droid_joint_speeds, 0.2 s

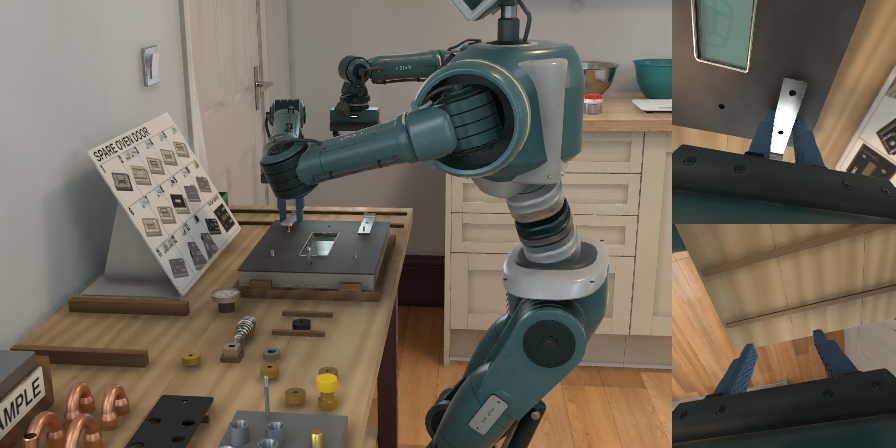R joints 95 68 -95 109 -89 89 -61, 425 -332 127, 1 0 -100, 98 20 1, 70. L joints 72 4 -74 78 69 -99 172, 467 -42 70, 1 0 -100, 98 21 1, 23. Torso joints 391. Base. Camera -225 1559 558, 33 -90 -28, -94 -34 -2

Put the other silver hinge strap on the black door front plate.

[0.00, 0.00, 0.00, 0.00, 0.00, 0.00, 0.00, 0.36, 0.00, 0.02, 0.00, 0.01, 0.00, 0.00, 0.00, 0.88, 0.000, 0.000, 0.000, 0.00]
